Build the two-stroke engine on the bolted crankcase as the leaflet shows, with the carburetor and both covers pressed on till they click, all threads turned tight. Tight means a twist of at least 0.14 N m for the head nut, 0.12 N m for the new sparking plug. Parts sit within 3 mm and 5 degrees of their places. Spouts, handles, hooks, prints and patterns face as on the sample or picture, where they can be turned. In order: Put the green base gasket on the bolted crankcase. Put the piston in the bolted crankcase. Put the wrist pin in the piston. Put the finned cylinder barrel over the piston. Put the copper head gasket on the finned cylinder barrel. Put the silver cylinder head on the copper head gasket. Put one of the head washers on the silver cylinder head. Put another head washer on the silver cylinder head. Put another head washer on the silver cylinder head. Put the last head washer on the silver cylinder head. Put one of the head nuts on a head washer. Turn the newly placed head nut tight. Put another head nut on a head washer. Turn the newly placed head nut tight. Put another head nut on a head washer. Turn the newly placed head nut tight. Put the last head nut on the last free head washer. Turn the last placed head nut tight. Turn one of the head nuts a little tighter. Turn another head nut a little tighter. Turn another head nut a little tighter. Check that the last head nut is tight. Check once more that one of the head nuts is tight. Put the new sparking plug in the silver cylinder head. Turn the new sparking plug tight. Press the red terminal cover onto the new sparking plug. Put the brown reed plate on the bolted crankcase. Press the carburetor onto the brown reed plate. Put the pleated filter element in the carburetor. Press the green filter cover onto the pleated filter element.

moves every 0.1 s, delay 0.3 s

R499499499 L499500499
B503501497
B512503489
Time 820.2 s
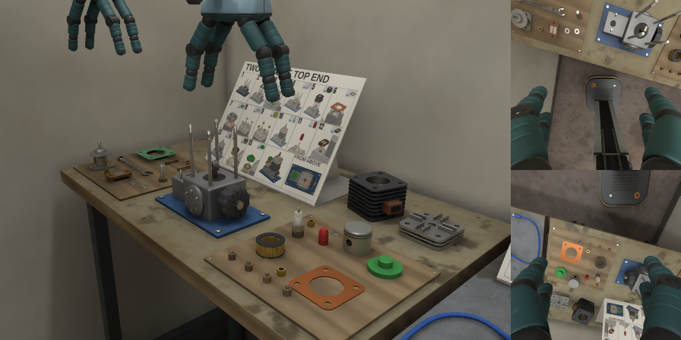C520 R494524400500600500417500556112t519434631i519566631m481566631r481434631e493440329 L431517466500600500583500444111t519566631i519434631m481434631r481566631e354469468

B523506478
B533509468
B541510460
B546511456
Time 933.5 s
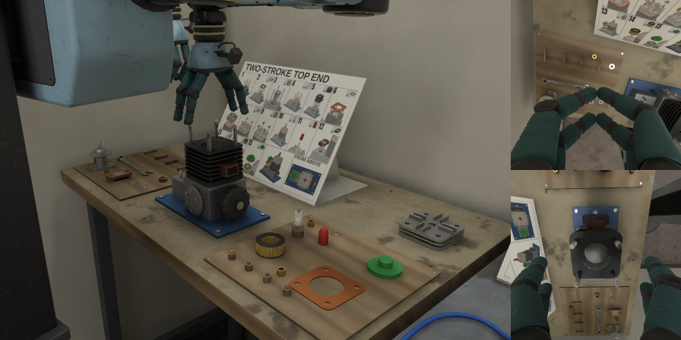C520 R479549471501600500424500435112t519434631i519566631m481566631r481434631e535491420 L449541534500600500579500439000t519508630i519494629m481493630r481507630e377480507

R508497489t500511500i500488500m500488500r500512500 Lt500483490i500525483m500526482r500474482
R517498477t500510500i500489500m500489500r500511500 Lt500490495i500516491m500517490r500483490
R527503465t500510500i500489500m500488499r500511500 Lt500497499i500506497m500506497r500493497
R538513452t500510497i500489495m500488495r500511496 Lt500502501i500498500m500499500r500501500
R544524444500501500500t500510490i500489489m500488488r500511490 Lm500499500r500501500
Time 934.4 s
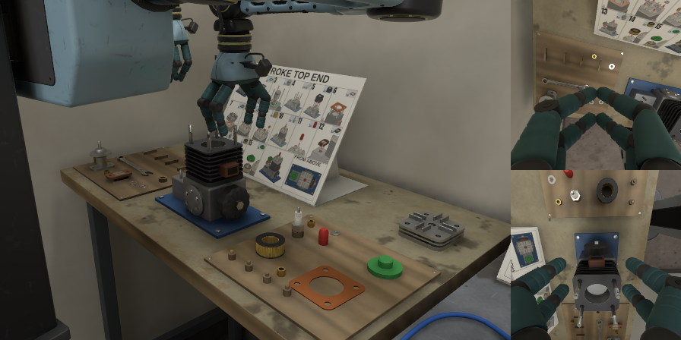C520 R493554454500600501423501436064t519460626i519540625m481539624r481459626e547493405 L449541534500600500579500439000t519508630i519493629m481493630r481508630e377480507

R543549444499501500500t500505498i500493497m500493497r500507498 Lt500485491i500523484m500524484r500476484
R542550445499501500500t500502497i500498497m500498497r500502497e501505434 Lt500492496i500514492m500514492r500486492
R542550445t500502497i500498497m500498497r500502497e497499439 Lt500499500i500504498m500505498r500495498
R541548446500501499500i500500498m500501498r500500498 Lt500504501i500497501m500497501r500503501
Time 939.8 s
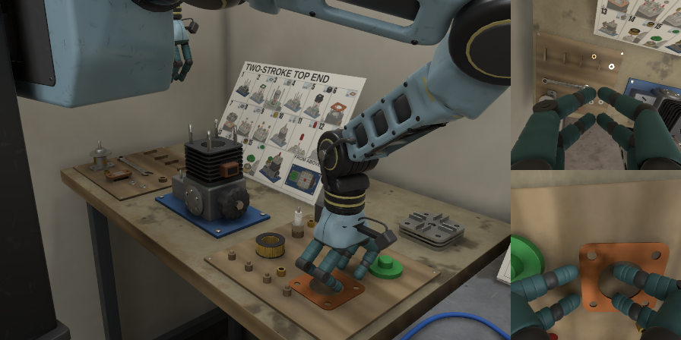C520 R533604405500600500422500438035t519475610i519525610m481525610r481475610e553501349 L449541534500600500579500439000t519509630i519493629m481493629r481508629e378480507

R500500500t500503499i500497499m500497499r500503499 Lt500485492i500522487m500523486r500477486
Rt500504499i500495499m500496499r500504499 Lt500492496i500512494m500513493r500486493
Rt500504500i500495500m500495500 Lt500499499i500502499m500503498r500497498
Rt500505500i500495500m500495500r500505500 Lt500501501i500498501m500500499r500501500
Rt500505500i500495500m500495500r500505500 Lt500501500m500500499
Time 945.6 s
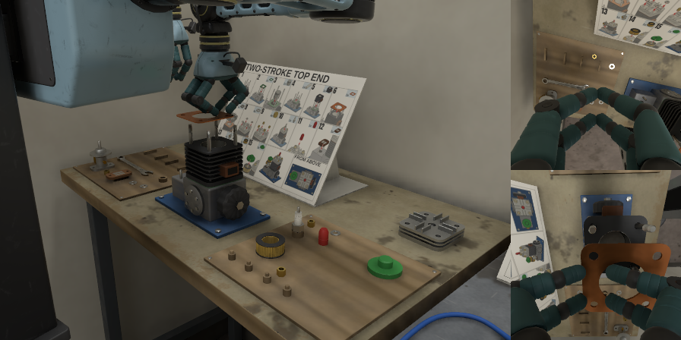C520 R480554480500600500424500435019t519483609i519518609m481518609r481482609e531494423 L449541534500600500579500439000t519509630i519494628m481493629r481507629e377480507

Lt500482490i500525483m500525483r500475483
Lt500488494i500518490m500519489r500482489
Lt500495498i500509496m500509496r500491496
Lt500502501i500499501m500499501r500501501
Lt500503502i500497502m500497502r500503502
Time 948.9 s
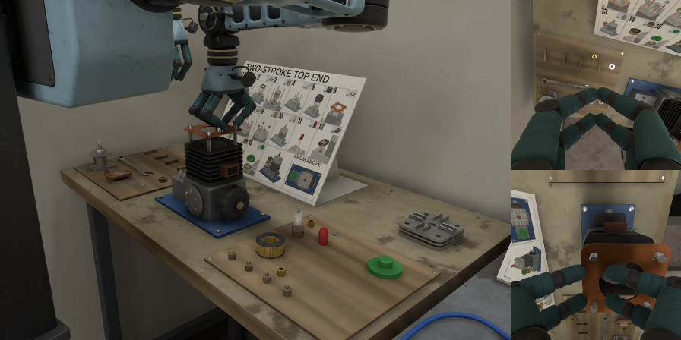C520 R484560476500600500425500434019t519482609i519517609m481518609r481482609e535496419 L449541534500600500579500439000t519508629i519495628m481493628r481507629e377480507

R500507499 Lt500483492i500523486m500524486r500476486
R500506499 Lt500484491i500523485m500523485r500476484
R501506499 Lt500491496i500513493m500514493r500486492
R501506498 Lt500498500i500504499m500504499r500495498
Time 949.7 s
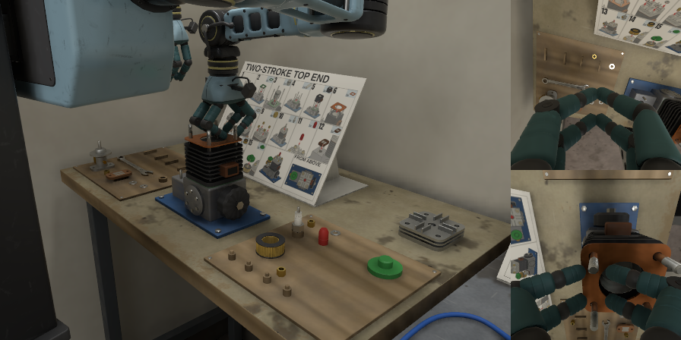C520 R484565476500600500425500434019t519482609i519517609m481518609r481482609e534499419 L449541534500600500579500439000t519507629i519495628m481494628r481506628e377480507

R500503498 Lt500487493i500519489m500518489r500482489
R500503499 Lt500482490i500525483m500525483r500475483
R500503499 Lt500488494i500518489m500518489r500481489
R500499498 Lt500495498i500509496m500509496r500491496
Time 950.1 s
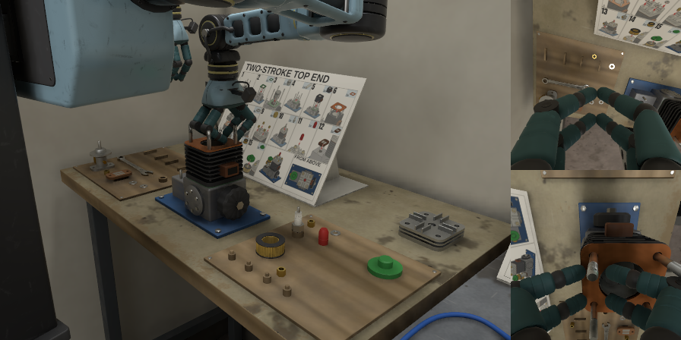C520 R484567476500600500425500434019t519482609i519517609m481518609r481482609e534500419 L449541534500600500579500439000t519508629i519495628m481494628r481507628e377480507

Lt500501501i500499501m500499501r500501501
Lt500503501i500496501m500497501r500503501
Li500497501m500497501
hold
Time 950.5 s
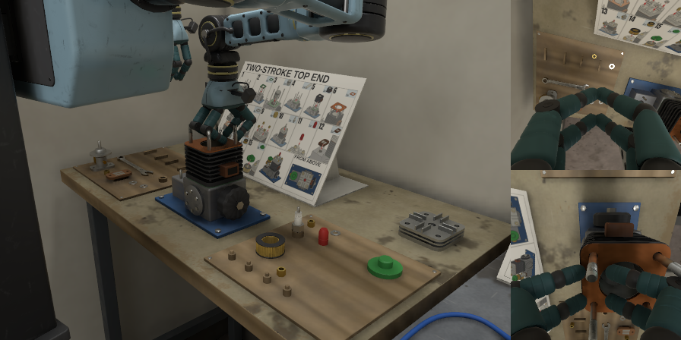C520 R484567476500600500425500434019t519482610i519517609m481518609r481482609e534500419 L449541534500600500579500439000t519507629i519496628m481495628r481506628e377480507

Lt500499500i500501500m500501500r500499500
Ri500495497 Lt500495498i500507497m500508497r500492497
R500500499t500501499i500497499m500497499r500503498 Lt500487494i500518490m500519490r500481490
Rt500499500i500501500m500501500r500499500 Lt500482490i500525483m500526483r500474483
Rt500497500i500503500m500503500r500497500 Lt500490495i500516491m500517491r500483491
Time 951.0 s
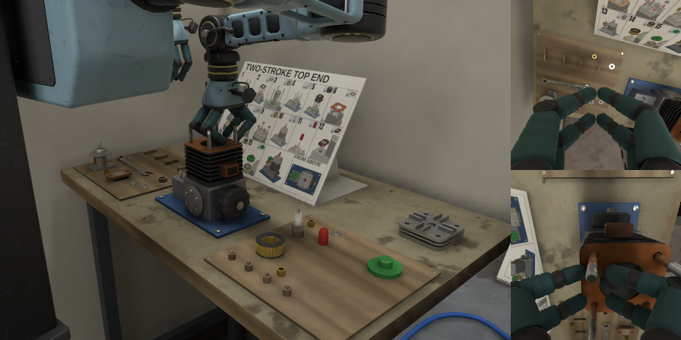C520 R484567476500600500425500434019t519482610i519517609m481518609r481482609e534500419 L449541534500600500579500439000t519509629i519493629m481492629r481508629e377480507

Rt500495500i500505500m500505500r500495500 Lt500497499i500506498m500507497r500493497
Rt500495500i500505500 Lt500503501i500497501m500498501r500502501
Lt500503501
hold
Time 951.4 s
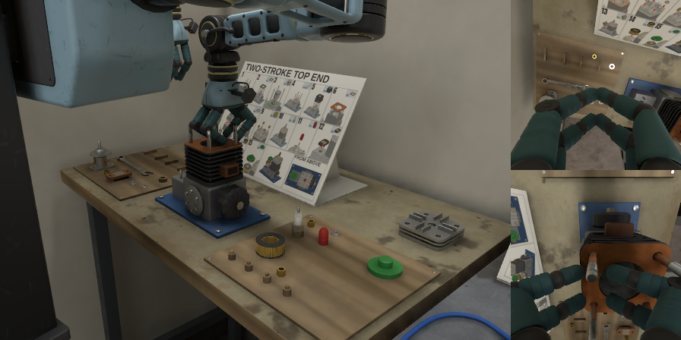C520 R484567476500600500425500434022t519481610i519519609m481519609r481481609e534500419 L449541534500600500579500439000t519506628i519496628m481495628r481506628e377480507

Lt500496499i500506498m500506497r500494497
Lt500488494i500517491m500517490r500483490
Lt500482490i500525484m500525483r500475483
Lt500487493i500519488m500519488r500481488
Lt500494498i500510495m500510495r500490495
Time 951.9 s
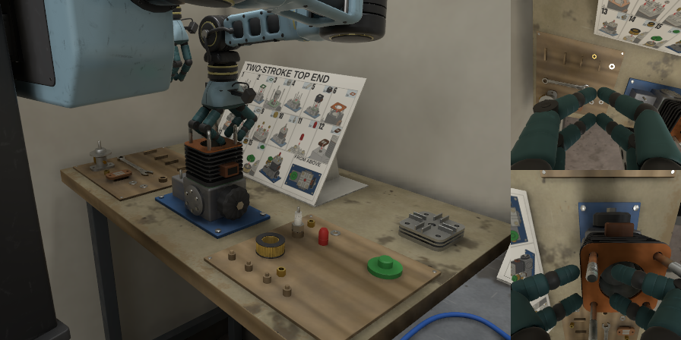C520 R484567476500600500425500434030t519476610i519523609m481523609r481477609e534500419 L449541534500600500579500439000t519509629i519494628m481493629r481507629e377480507

Lt500501501i500499500m500500499r500500501
Lt500503501i500496501m500497501r500503501
Lm500497501r500503501
Lt500499499i500502499m500502499r500498499
R500497499 Lt500490495i500515492m500515492r500485492
R500494499 Lt500483491i500525485m500525484r500475484
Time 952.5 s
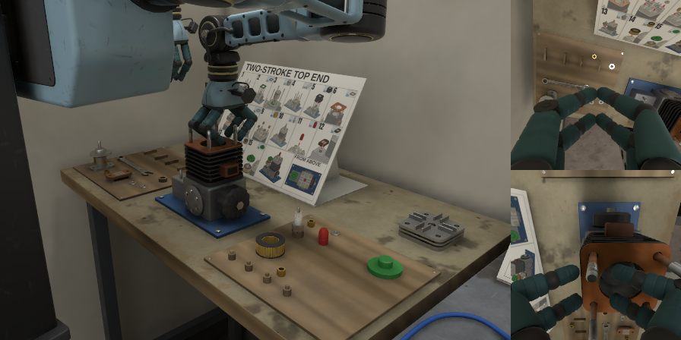C520 R484567476500600500425500434031t519476610i519523609m481523609r481477609e534500419 L449541534500600500579500439000t519509630i519493628m481493628r481508629e377480507

R500489498 Lt500486492i500521487m500522486r500479486
R500485498 Lt500493497i500511494m500512494r500488494
R501481498 Lt500499500i500501499m500502499r500498499
R501479498 Lt500503502i500496502m500497502r500503502
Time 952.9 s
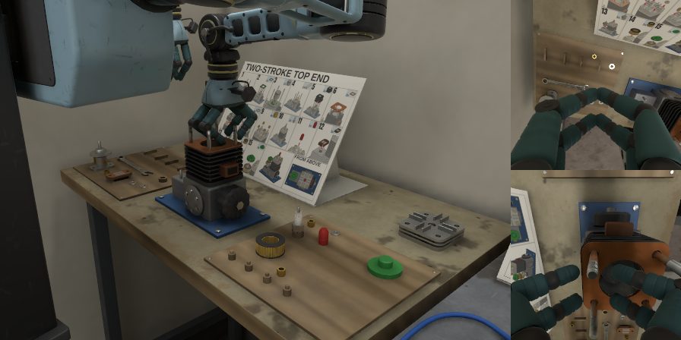C520 R484566476500600500425500434031t519476610i519523609m481523609r481477609e534500419 L449541534500600500579500439000t519507628i519497627m481495627r481505628e377480507

R500479499 Lr500503501
R500480499
R500483499 Lt500494497i500509496m500510495r500490495
R500486498 Lt500486493i500520488m500521488r500478488
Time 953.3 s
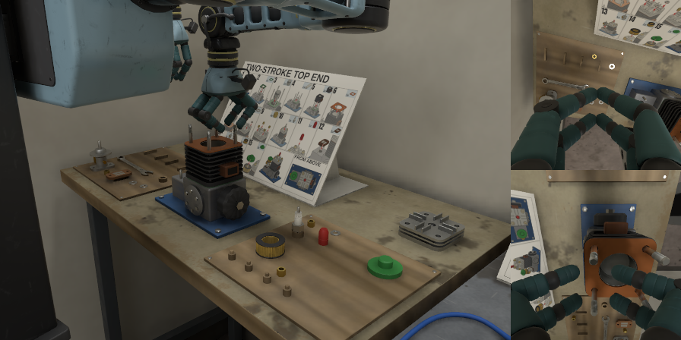C520 R484560476500600500425500434031t519476610i519523609m481523609r481477609e535497419 L449541534500600500579500439000t519509630i519494628m481493629r481508629e377480507

R500491498 Lt500483490i500524484m500525483r500474484
Lt500489494i500516490m500517490r500483490
Lt500496498i500506497m500508496r500493496
Lt500503501i500496501m500498501r500502501
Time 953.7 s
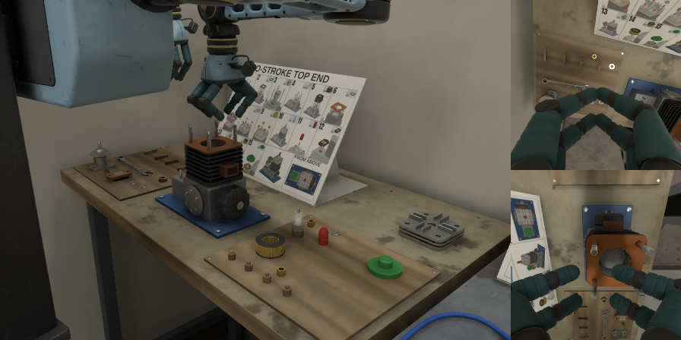C520 R484555476500600500425500434031t519476610i519523609m481523609r481477609e535494419 L449541534500600500579500439000t519507629i519496628m481495628r481505628e377480507

Lt500503501m500497501r500503501
Li500497501
Lt500497499i500504499m500504498r500496498
R500498498 Lt500489495i500516492m500517491r500484491
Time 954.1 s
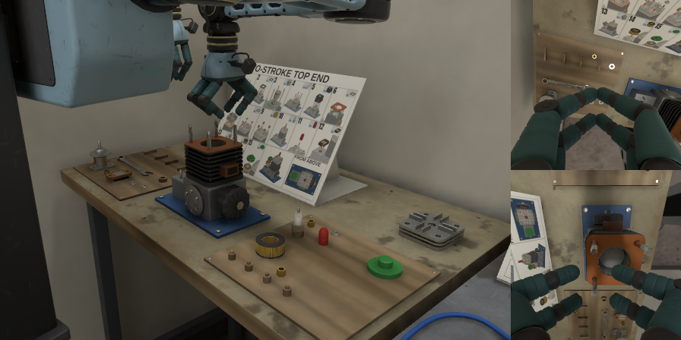C520 R484554476500600500425500434031t519476610i519523609m481523609r481477609e535494419 L449541534500600500579500439000t519508629i519494628m481493629r481507628e377480507

R500490498 Lt500482490i500526484m500525483r500475483
R500482498 Lt500487493i500519488m500519487r500480488
R500477498 Lt500494498i500510495m500510495r500490495
R500477498 Lt500501501i500500501m500500501r500500501
R500483499 Lt500503502i500496502m500497502r500503502
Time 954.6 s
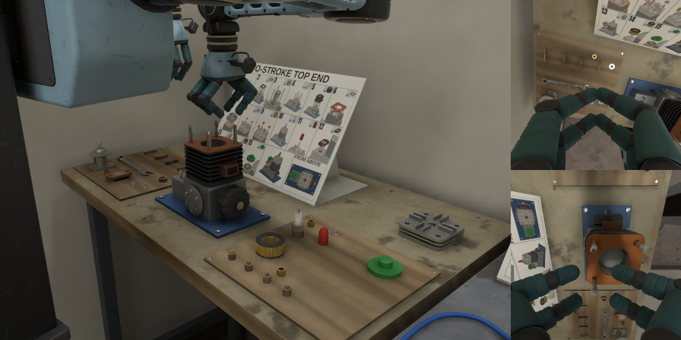C520 R484553476500600500425500434031t519476610i519523609m481523609r481477609e535493419 L449541534500600500579500439000t519507628i519496627m481495628r481506627e377480507

Lm500497501
Li500498500
Lt500492496i500511494m500512494r500488494
Lt500484491i500523486m500523486r500477486
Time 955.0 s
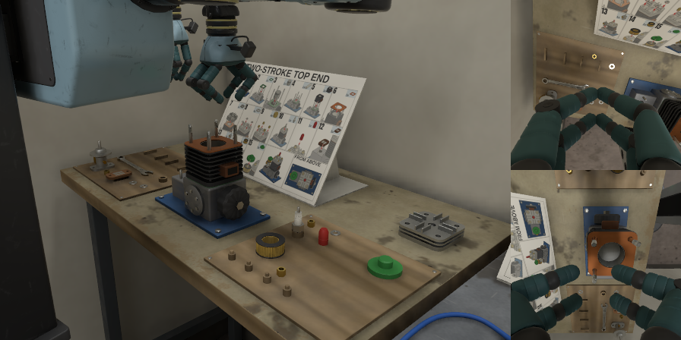C520 R484546476500600500425500434031t519476610i519523609m481523609r481477609e536490419 L449541534500600500579500439000t519509629i519494629m481493629r481507629e377480507

Lt500483491i500524485m500524484r500476484
Rt500500501i500501501m500501501r500499501 Lt500491496i500513493m500515492r500486492
Rt500493509i500507509m500507509r500493509 Lt500498499i500504498m500505498r500495498
Rt500480518i500522519m500522519r500478519 Lt500503501i500496501m500497501r500503501
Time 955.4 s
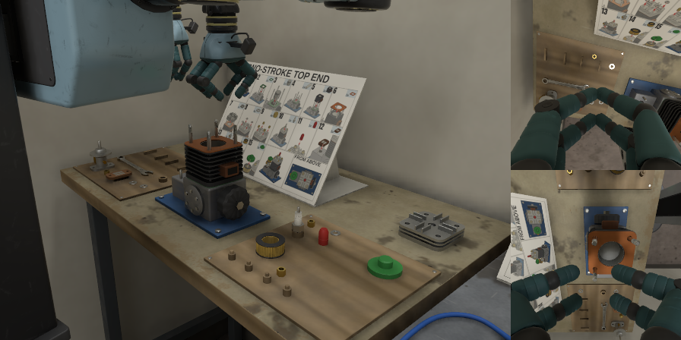C520 R484545476500600500425500434031t519476610i519523609m481523609r481477609e536490419 L449541534500600500579500439000t519507629i519496628m481495628r481506628e377480507

Rt500467519i500535520m500535520r500465520 Lt500503501i500496501
Rt500468512i500531514m500531514r500469514
Rt500480504i500524504m500524504r500476504 Lt500500501i500500501m500501500r500499500
Rt500490500 Lt500499500m500502500r500498500
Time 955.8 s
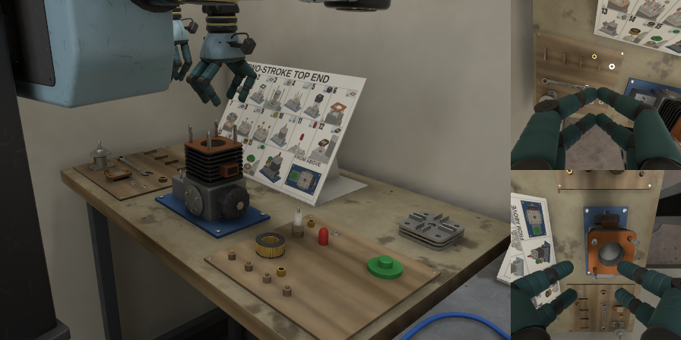C520 R484545476500600500425500434057t519463624i519536623m481536623r481464623e536490419 L449541534500600500579500439000t519509629i519494628m481493629r481507629e377480507

Lt500498500i500502500m500503500r500497500
Ri500502500 Lt500498500i500502500
Rt500499500m500501500r500499500 Lt500498500i500502500
R504500497t500502501i500497501m500497501r500503501 Lt500491496i500512494m500513494r500487494
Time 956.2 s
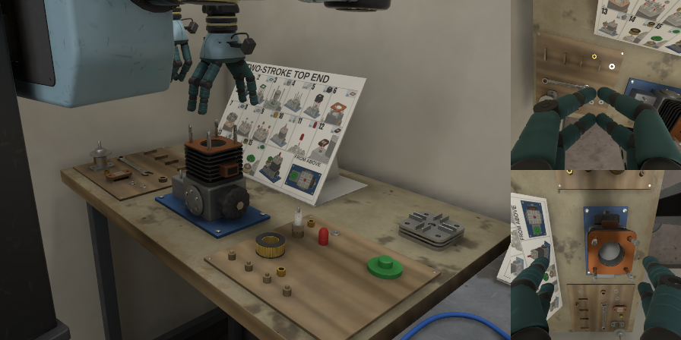C520 R484545476500600500425500434112t519435631i519565631m481564631r481436631e536490419 L449541534500600500579500439000t519509630i519493629m481493629r481508629e377480507

R510501495t500506502i500491503m500491503r500509503 Lt500484492i500523487m500523487r500477487
R523503490t500505500i500495500m500495500r500505500 Lt500485492i500523486m500523486r500477486
R538506485i500497499 Lt500492496i500513493m500514492r500486492
R554510480500501500500t500499500i500500499m500500499r500501500 Lt500499499i500503498m500504498r500496498
R565515476t500504501i500493502m500492502r500508502 Lt500502500i500498500m500499500r500501500
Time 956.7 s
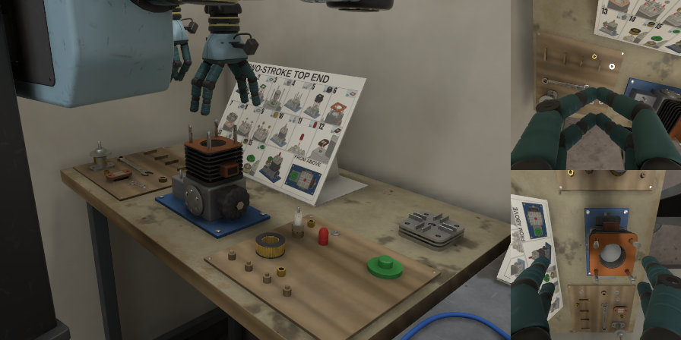C520 R486545476500600500425500434108t519438632i519562632m481561632r481439632e536490418 L449541534500600500579500439000t519506629i519496629m481495629r481506629e377480507

R571518475t500502500i500498501m500498501r500503501 Lm500499500r500501500
R572521474500501500500t500505500i500493501m500493501r500507501 Lt500501500
R572524474t500505501i500492501m500492501r500507501 Lt500497499i500505498m500505497r500495497
R572525474500502499500t500498499i500504498m500504498r500495498 Lt500489495i500517491m500517490r500483490
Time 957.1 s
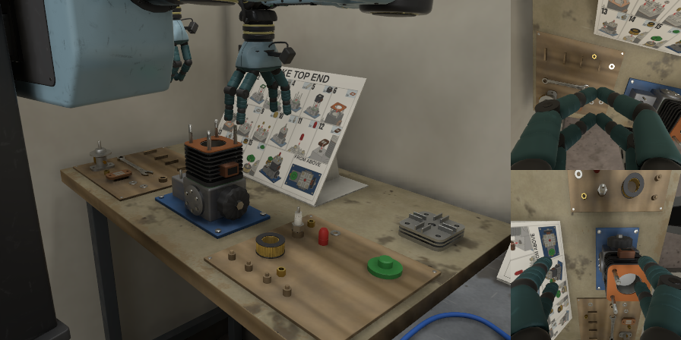C520 R505549470500600500424500435101t519441632i519557632m481557632r481443633e546491407 L449541534500600500579500439000t519508630i519494629m481493629r481507629e377480507

R572527474m500507498 Lt500482490i500525483m500525482r500475482
R571528474500502499500 Lt500489494i500516490m500517490r500483490
R570530474 Lt500496499i500507497m500507497r500493497
R570531474t500499500 Lt500503501i500497501m500497501r500503501
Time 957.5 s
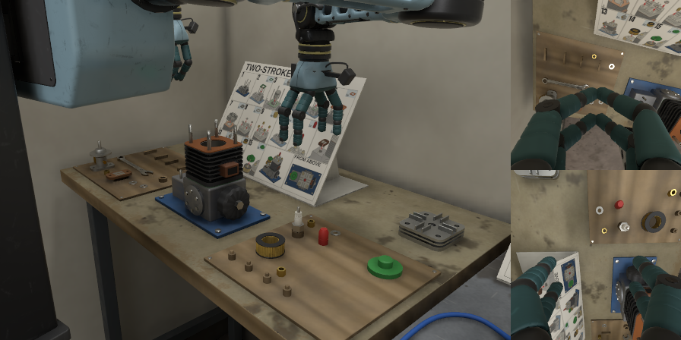C520 R530558462499600500423500436096t519443632i519555632m481554632r481445633e554494391 L449541534500600500579500439000t519507629i519496628m481495628r481506628e377480507

R569533475500501500500e501507482 Li500497501
R568534476e500507490
R564535477500501499500 Lt500497499i500504498m500504498r500496498
R559535479 Lt500488494i500516491m500516491r500483491
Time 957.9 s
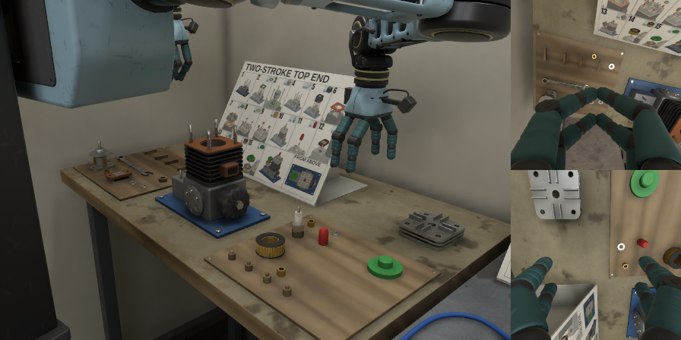C520 R554568453499600500423499437104t519440631i519560631m481560631r481440631e556497379 L449541534500600500579500439000t519508630i519494629m481493629r481507629e377480507

R548531482 Lt500482490i500526483m500525483r500475483
R535524487500501499500 Lt500486492i500520487m500520487r500480487
R521515493 Lt500493497i500511494m500511494r500489494
R509507497 Lt500500501i500501500m500501500r500499500
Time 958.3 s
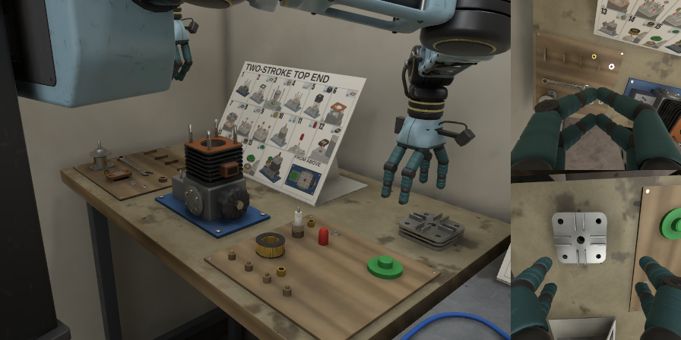C520 R576580446499600500422499437104t519440631i519560631m481560631r481440631e556499376 L449541534500600500579500439000t519507629i519496628m481495628r481506628e377480507

R502502499 Lt500503502i500497502m500497502r500503502
Li500497501r500503501
Lt500501500r500502501
Lt500493496i500510495m500511495r500489495
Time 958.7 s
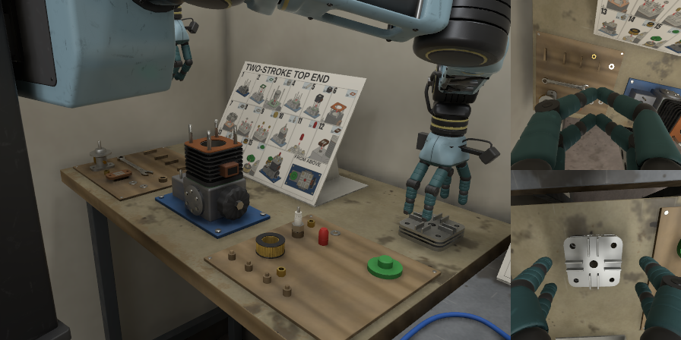C520 R584586444499600499422499438104t519440631i519560631m481560631r481440631e555502378 L449541534500600500579500439000t519508629i519495628m481494628r481507628e377480507

Lt500485492i500521487m500522487r500478487
Lt500483490i500524484m500525483r500475483
R498499500 Lt500490495i500515491m500516490r500484491
R498499501 Lt500497499i500506498m500507497r500493497
Lt500503502i500497502m500497502r500503502
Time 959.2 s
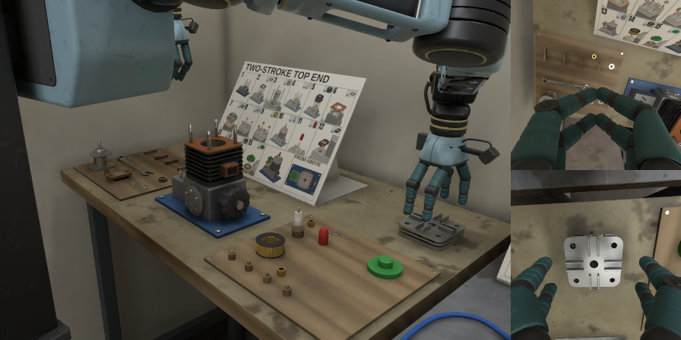C520 R584586444499600500422499438104t519440631i519560631m481560631r481440631e555502378 L449541534500600500579500439000t519507628i519496627m481495628r481506628e377480507

Lt500503501i500496501m500497501r500503501
hold
Lt500497499i500504498m500504498r500496498
Lt500488495i500517492m500517491r500483491
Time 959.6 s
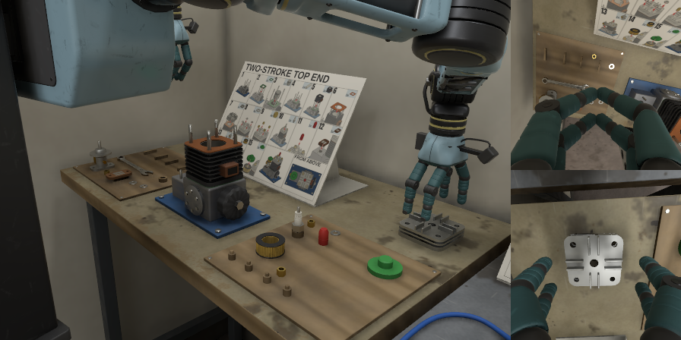C520 R583586444499600500422499438104t519440631i519560631m481560631r481440631e555502378 L449541534500600500579500439000t519509630i519494629m481493629r481507629e377480507

Lt500482490i500526484m500526483r500474483
Lt500487493i500519489m500520488r500480488
Lt500494497i500510495m500511494r500489494
Lt500501500i500499500m500501500r500499500
